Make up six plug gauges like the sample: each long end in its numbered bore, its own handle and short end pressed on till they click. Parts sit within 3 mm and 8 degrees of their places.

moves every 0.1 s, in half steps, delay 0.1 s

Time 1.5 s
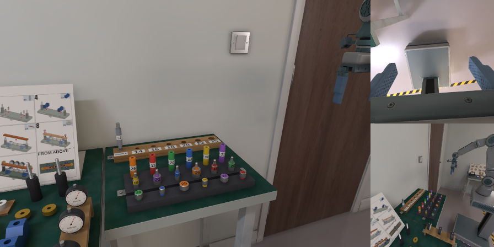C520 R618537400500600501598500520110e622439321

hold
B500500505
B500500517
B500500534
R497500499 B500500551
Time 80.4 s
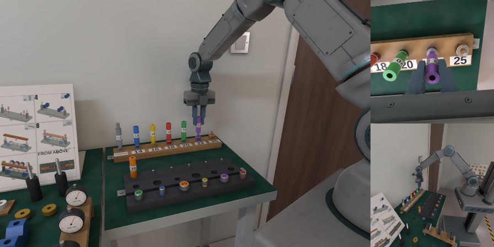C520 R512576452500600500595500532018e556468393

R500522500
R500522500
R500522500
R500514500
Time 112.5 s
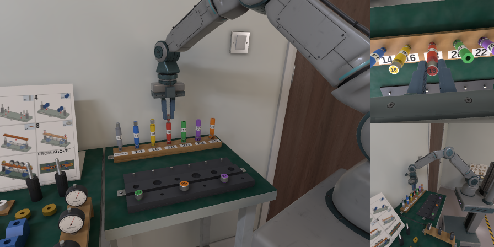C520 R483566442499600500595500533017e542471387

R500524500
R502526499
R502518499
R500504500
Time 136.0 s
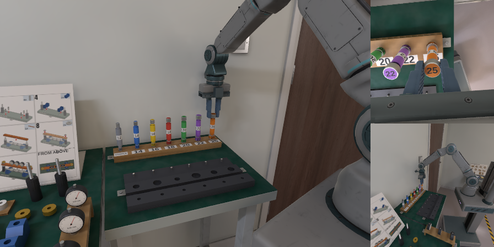C520 R526568457500600500595500533024e564463392

hold
hold
R500500500500500500521
hold
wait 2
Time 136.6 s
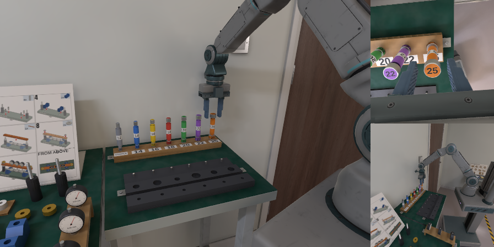C520 R526568457500600500595500533045e564463392

R500498500
R500482500
R501458497500500500540
R504432487500500500540
R511418469500500500540
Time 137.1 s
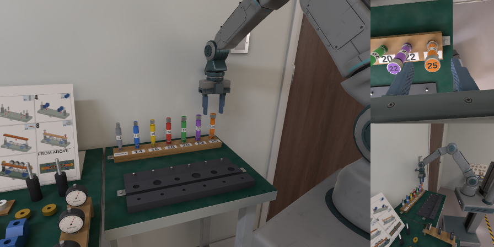C520 R526561456500600500595500533085e565460389

R519424445500500500525
R528442423
R528464418
R525478426
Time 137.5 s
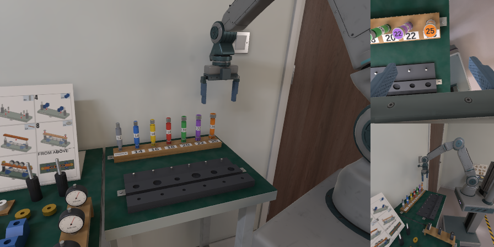C520 R531549442500600501595500533110e570449375

R520490443
R516496456
R510498475
hold
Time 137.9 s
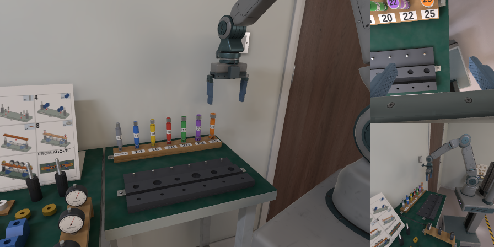C520 R534547433500600500595500533110e573445367

hold
hold
R500500500
hold
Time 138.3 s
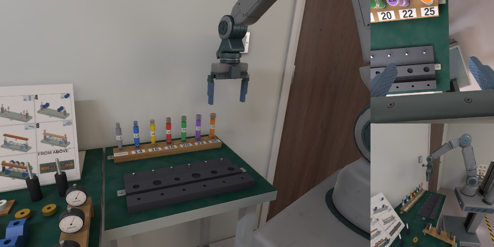C520 R534547433500600500595500533110e573445367

hold
hold
hold
hold
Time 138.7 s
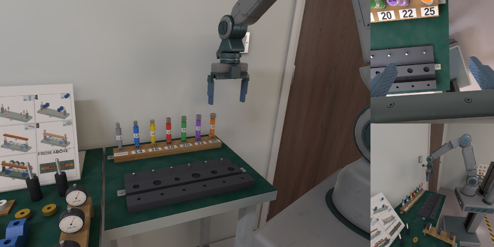C520 R534547433500600500595500533110e573445367

hold
hold
hold
hold
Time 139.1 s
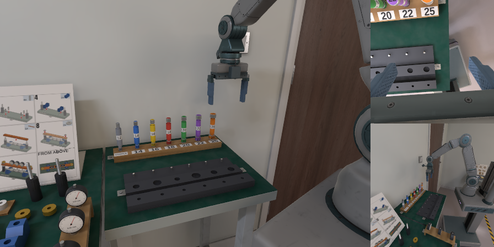C520 R534547433500600500595500533110e573445367

done
